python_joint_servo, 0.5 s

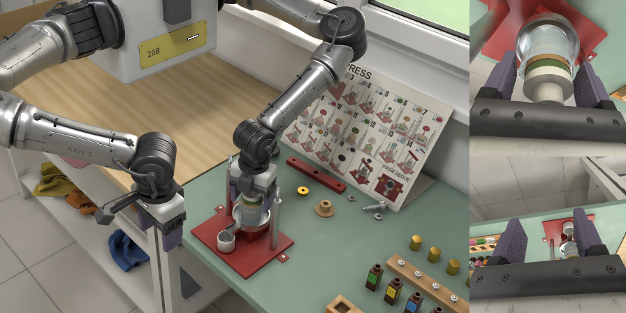R joints 111 61 -124 112 94 -72 -43, 471 -341 246, 0 0 -100, -100 0 0, 60. L joints 89 5 -117 97 85 -63 -156, 428 -51 118, 0 0 -100, 94 34 0, 72. Torso joints 374. Base. Camera 1067 -728 994, -56 54 -63, 68 73 2
right.servo_j([1.941, 1.056, -2.173, 1.950, 1.640, -1.253, -0.744])
right.gripper.move(0.060)
left.servo_j([1.551, 0.090, -2.041, 1.701, 1.478, -1.108, -2.727])
left.gripper.move(0.072)
torso.move(0.374)
base.move(0.000, 0.000, 0.000)

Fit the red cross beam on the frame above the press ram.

right.servo_j([1.951, 1.060, -2.164, 1.955, 1.649, -1.268, -0.745])
left.servo_j([1.698, 0.232, -2.002, 1.895, 1.560, -1.155, -2.727])
torso.move(0.367)
